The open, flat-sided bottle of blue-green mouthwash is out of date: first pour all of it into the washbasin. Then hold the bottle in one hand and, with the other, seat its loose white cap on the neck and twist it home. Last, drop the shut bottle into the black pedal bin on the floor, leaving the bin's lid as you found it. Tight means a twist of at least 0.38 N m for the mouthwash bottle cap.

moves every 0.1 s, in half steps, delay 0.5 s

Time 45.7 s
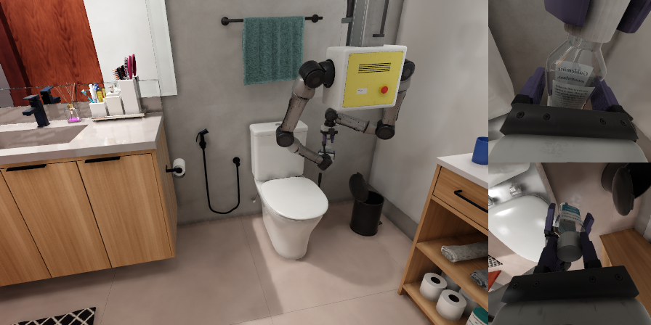C526 R632668658500600498600501508035e708639632 L634689663535505593594499465085e554636609

R502502498 L486496467
R512502499 L473492446
R528504500500504500500e534492508 L461488436
R550506501500508500500e561480519 L447478443
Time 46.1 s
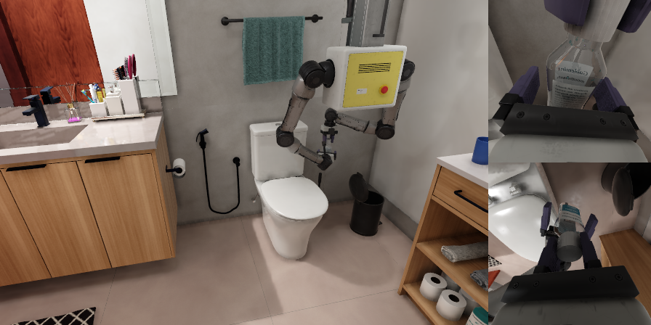C526 R632668658500600498600501509035e708639632 L634689663535505594594499465094e554636609

R570506502502510500500e583470526 L442470463
R588508505502514500500e602456532 L451474481
R598510503500516500500e611446528 L466482492
R604510502500516498500e606446506 L486492497
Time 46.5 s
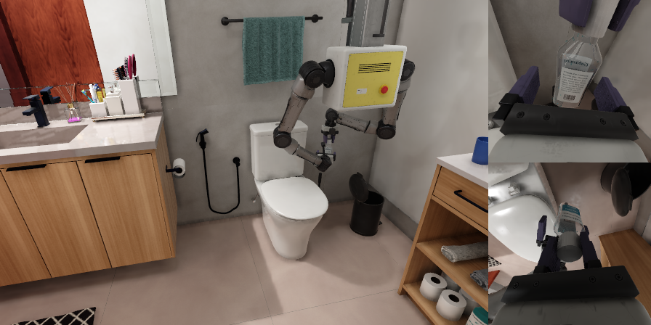C526 R634668658500600498600501509035e709639632 L630687654535505594594499465094e550636605

R604510502500516498500 L498498498
R602512499500516500500
R602512501500516500500
R602512503502514498500
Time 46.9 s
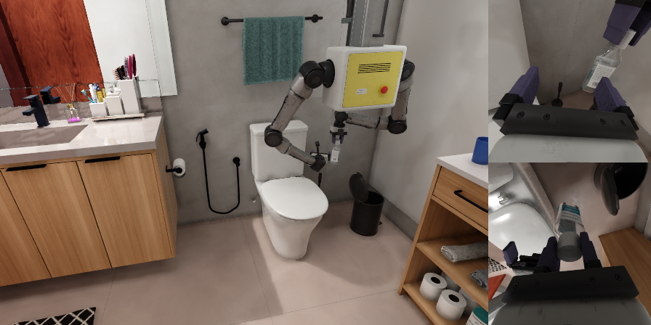C526 R653670659499600499600501498035e732629638 L618682647535505594594499465094e536631599

R602512503502514498500
R600512501500516500500
R598514501500516500500
R594522501500514500500
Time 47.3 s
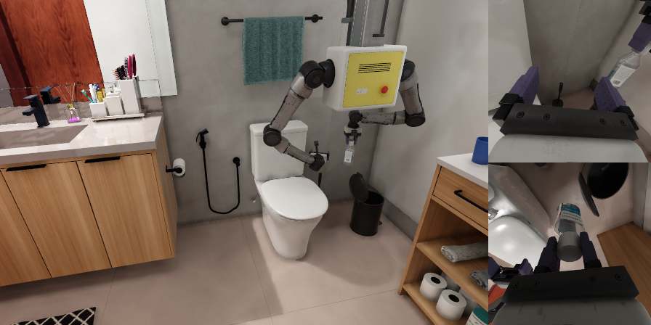C526 R676673659500600499599500486035e753618633 L617681647535505594594499465094e535631599

R586534501500512500500
R574552502500512500500
R562566501500510500500
R548580501500508500500
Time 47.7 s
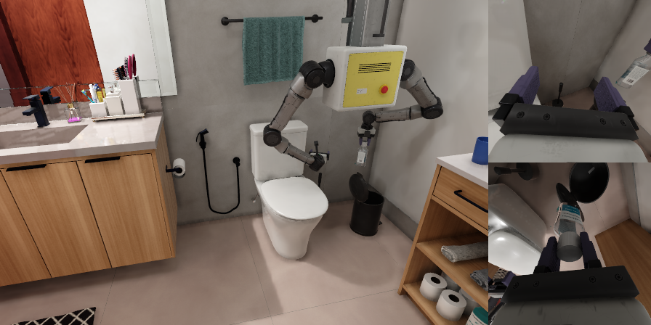C526 R698676659500600500597500474035e768604626 L617681647535505594594499465094e535631599

R536590498500508498500e482530493
R526596499500508498500
R518594503502506500500
R510584501500504500500
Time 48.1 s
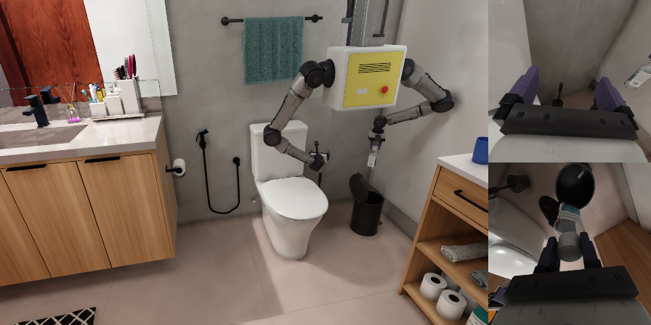C526 R713684660500600500594500467035e773598623 L618681647535505594594499465094e535631599

R502572498500504500500
R500550500
R500532500
R500514500
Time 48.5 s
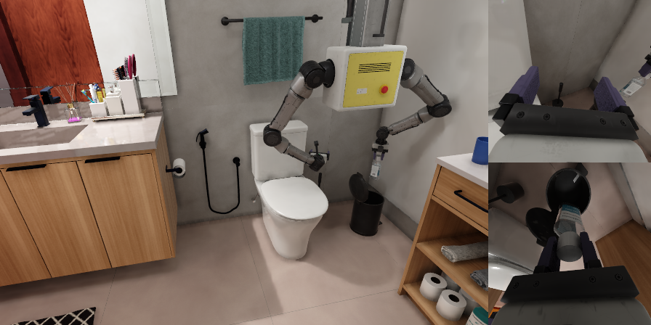C526 R720704660500600500592500461035e770604621 L617681647535505594594499465094e535631599

hold
hold
R500512500500502500500
R500528500
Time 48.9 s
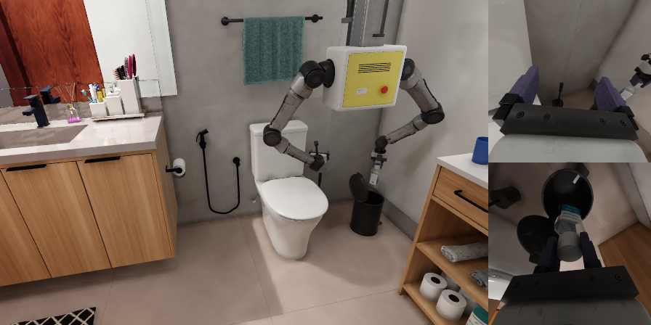C526 R721719659500600500591500459035e762614620 L617681647535505594594499465094e535631599

R498550498
R500570496
R500590496
R500598496
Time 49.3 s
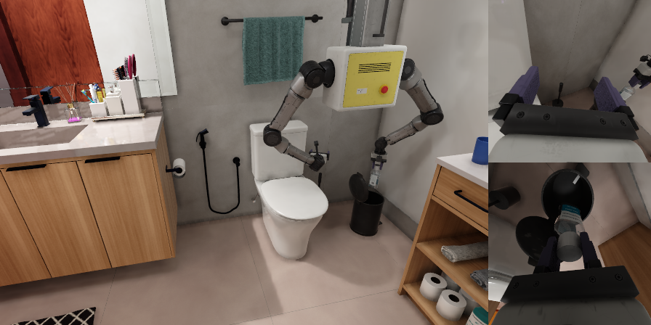C526 R721720659500600500591500459035e762614620 L617681647535505594594499465094e535631599

R500594498
R500586498
R502570498
R502552498
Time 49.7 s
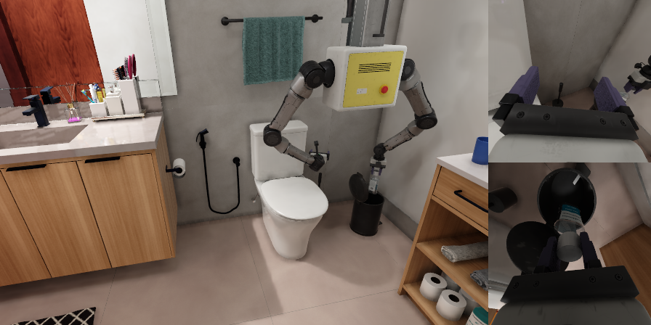C526 R721736659500600500591500458035e751623621 L617681647535505594594499465094e535631599

R504532500
R504518500
R504508500
hold
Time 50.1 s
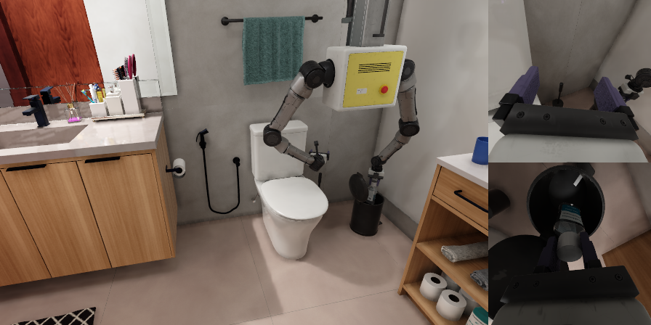C526 R721754658499600500591501458035e731634625 L617681647535505594594499465094e535631599

L500500500
hold
R500500500500500500527
hold
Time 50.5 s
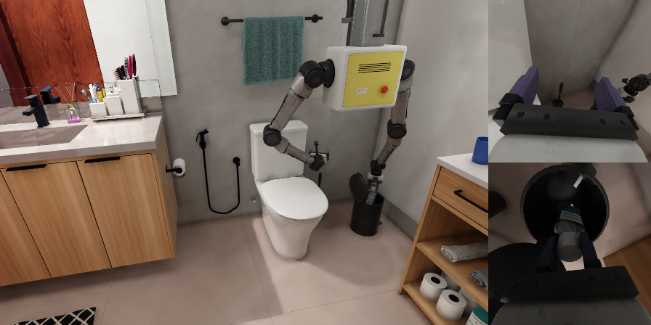C526 R721759658500600500591500458035e721637628 L617681647535505594594499465094e535631599

hold
hold
hold
hold
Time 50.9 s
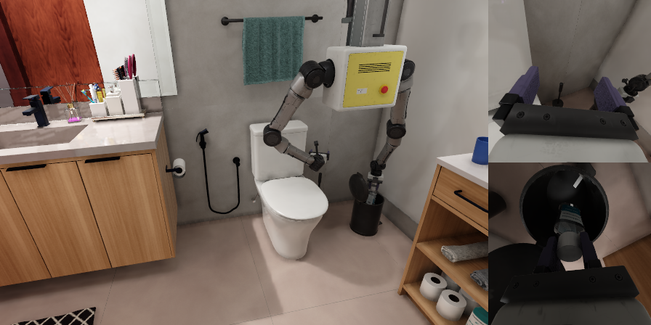C526 R721759658500600500591500458035e721637628 L617681647535505594594499465094e535631599

hold
hold
R500498500
R502488502
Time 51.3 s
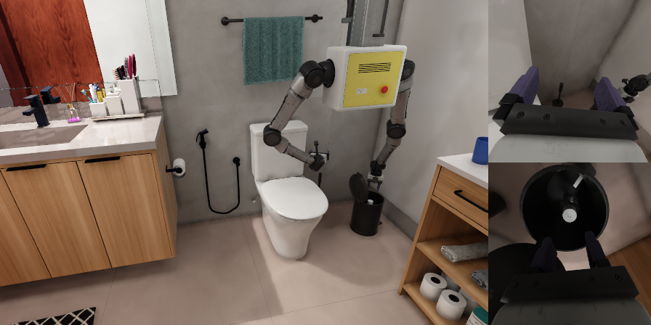C526 R721759658500600500591500458059e721637628 L617681647535505594594499465094e535631599

R502474500e563482491
R502454498
R502434498500498500500
R500426500
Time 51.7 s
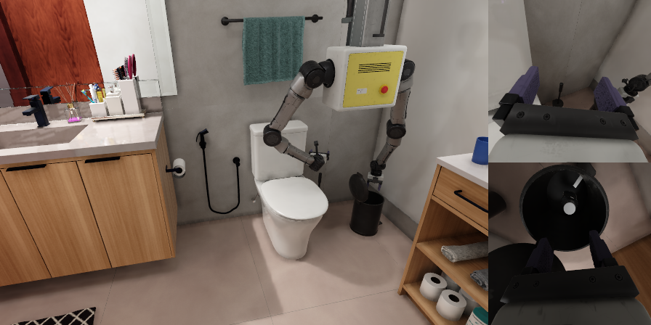C526 R721759658500600500591500458062e721637628 L617681647535505594594499465094e535631599

R498428500
R498444500
R500464500
R498484500
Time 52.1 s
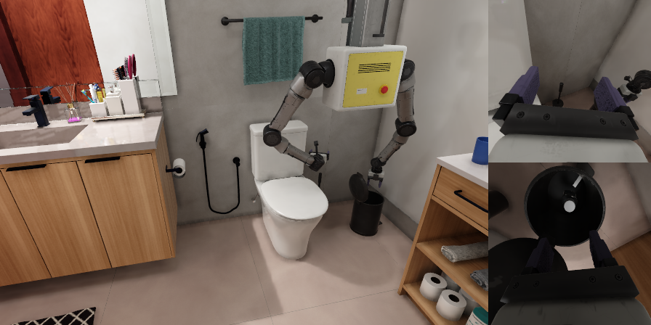C526 R722750658500600500591500459062e738631625 L617681647535505594594499465094e535631599

R498496502
hold
hold
hold
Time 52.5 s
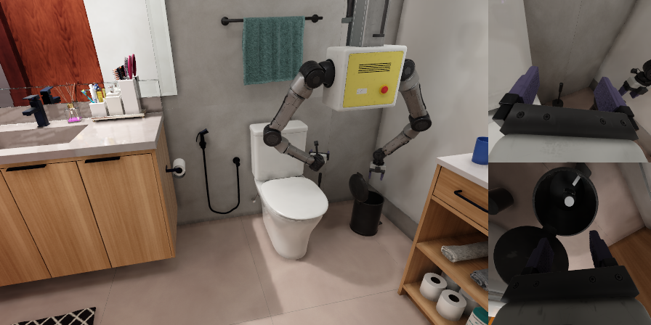C526 R722738658500600500591500459062e749624622 L617681647535505594594499465094e535631599

hold
hold
R500500500
hold
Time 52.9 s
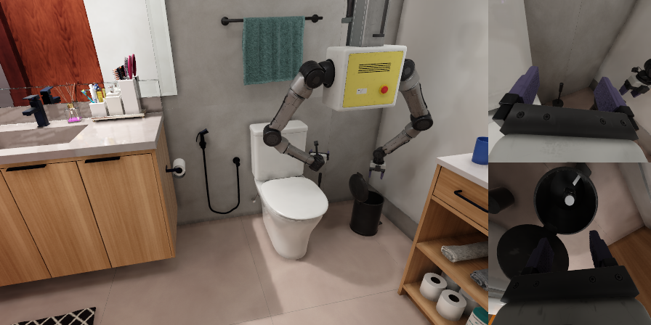C526 R721737658500600500591500459062e751623622 L617681647535505594594499465094e535631599

hold
hold
hold
hold
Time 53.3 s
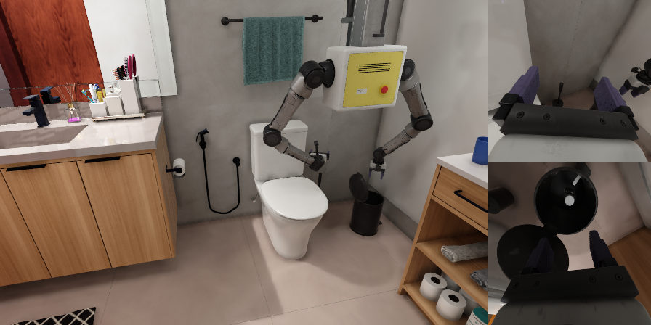C526 R721737658500600500591500459062e751623622 L617681647535505594594499465094e535631599

hold
hold
hold
hold
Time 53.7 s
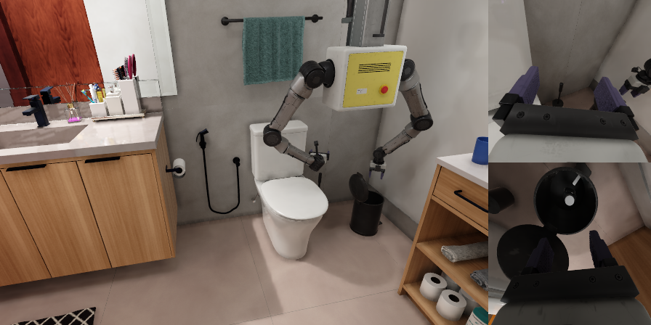C526 R721737658500600500591500459062e751623622 L617681647535505594594499465094e535631599

hold
hold
hold
hold
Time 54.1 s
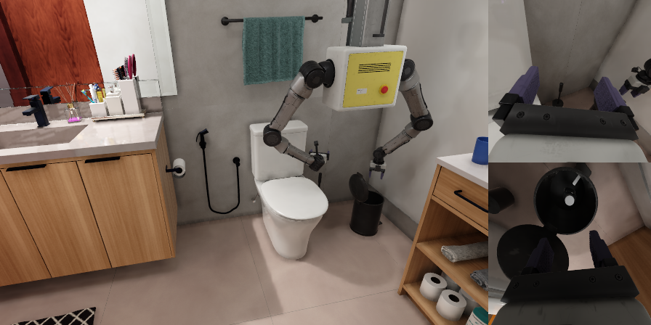C526 R721737658500600500591500459062e751623622 L617681647535505594594499465094e535631599

done
